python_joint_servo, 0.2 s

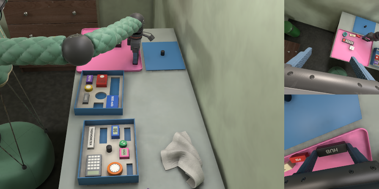R joints 103 26 -109 90 -78 77 73, 839 -34 30, 0 0 -100, -21 -98 0, 83. L joints 137 68 -91 117 105 -103 50, 584 386 478, 43 0 -90, 0 -100 0, 110. Torso joints 546. Base. Camera 659 -1447 966, 12 75 -65, 99 -14 2
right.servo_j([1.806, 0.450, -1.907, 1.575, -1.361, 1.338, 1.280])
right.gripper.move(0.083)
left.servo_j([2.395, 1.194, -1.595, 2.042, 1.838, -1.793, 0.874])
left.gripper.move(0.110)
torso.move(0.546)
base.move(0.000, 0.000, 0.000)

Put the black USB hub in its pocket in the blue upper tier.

right.servo_j([1.815, 0.450, -1.900, 1.575, -1.353, 1.351, 1.279])
right.gripper.move(0.073)
